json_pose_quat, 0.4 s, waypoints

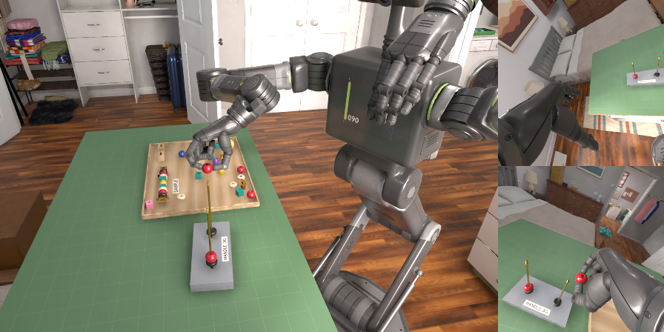R 503 -135 204, 31 16 -94, 81 -56 18, 11, tips 18 28 106, 18 64 108, 7 45 64, -10 42 57, -22 41 52. L 363 218 439, 0 0 -100, -100 0 0, 96, tips 15 12 123, 21 -106 124, 4 -106 125, -13 -107 122, -28 -104 102. Base. Camera 887 484 643, -55 -66 -51, -77 64 0
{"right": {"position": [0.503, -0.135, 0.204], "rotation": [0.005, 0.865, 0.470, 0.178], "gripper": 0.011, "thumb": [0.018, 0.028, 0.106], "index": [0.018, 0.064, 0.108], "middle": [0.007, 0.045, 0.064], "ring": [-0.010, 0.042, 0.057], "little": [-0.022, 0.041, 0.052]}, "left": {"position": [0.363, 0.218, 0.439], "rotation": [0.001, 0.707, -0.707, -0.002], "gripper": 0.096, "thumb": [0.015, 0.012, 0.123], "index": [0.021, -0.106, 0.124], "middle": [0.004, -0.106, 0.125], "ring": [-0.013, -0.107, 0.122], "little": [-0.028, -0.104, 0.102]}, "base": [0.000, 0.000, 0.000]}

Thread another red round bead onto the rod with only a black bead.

{"right": {"position": [0.515, -0.117, 0.200], "rotation": [0.005, 0.864, 0.470, 0.178], "gripper": 0.000, "thumb": [0.017, 0.030, 0.105], "index": [0.018, 0.060, 0.106], "ring": [-0.011, 0.042, 0.057], "little": [-0.021, 0.041, 0.053]}, "left": {"position": [0.363, 0.219, 0.439]}}
